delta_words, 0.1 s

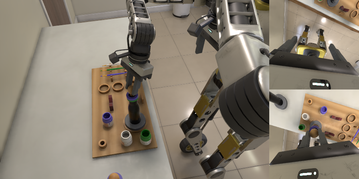R -38 531 491, -22 96 -17, -61 0 79, 28. L 198 392 460, 0 100 0, -29 0 96, 110. Base. Camera 763, -4 74 67, 100 5 0

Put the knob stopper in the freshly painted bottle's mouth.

R left 1 down 8 tipaway 0 close 28 L right 0 B500500500
